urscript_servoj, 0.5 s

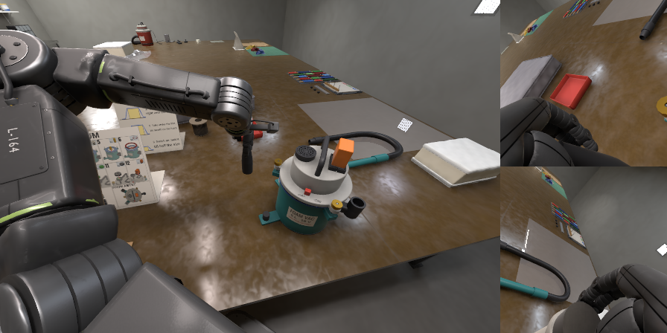R joints 122 71 -90 98 89 -69 19, 544 -344 422, 26 5 -96, 95 19 26, 36, tips 12 13 104, 20 61 105, 5 62 105, -9 36 47, -18 35 42. L joints 140 54 -128 128 76 -77 92, 469 226 272, 1 1 -100, -93 -36 -1, 18, tips 13 -22 104, 20 -53 105, 5 -54 106, -8 -35 47, -18 -35 43. Torso joints 754. Base. Head 28 43. Camera 127 38 569, 65 34 -68, 46 -89 0
servoj([2.1307, 1.2431, -1.5625, 1.7187, 1.5592, -1.2005, 0.3256]) # right
rq_move(142) # right
set_thumb([0.012, 0.013, 0.104]) # right
set_index([0.020, 0.061, 0.105]) # right
set_middle([0.005, 0.062, 0.105]) # right
set_ring([-0.009, 0.036, 0.047]) # right
set_little([-0.018, 0.035, 0.042]) # right
servoj([2.4435, 0.9390, -2.2279, 2.2383, 1.3317, -1.3426, 1.6078]) # left
rq_move(197) # left
set_thumb([0.013, -0.022, 0.104]) # left
set_index([0.020, -0.053, 0.105]) # left
set_middle([0.005, -0.054, 0.106]) # left
set_ring([-0.008, -0.035, 0.047]) # left
set_little([-0.018, -0.035, 0.043]) # left
set_torso([0.754])
set_base([0.000, 0.000, 0.0000])
set_head([0.4800, 0.7500])

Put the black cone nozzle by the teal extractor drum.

servoj([2.1306, 1.2404, -1.5625, 1.7165, 1.5592, -1.2004, 0.3259]) # right
rq_move(190) # right
set_thumb([0.017, 0.052, 0.090]) # right
set_index([0.017, 0.038, 0.097]) # right
set_middle([0.004, 0.042, 0.096]) # right
set_little([-0.018, 0.034, 0.043]) # right
servoj([2.3993, 0.7056, -2.2080, 2.3606, 1.3027, -1.1937, 1.7787]) # left
rq_move(244) # left
set_thumb([0.015, -0.039, 0.099]) # left
set_index([0.019, -0.044, 0.102]) # left
set_middle([0.005, -0.044, 0.102]) # left
set_base([0.000, 0.000, -0.0001])
set_head([0.4786, 0.7500])
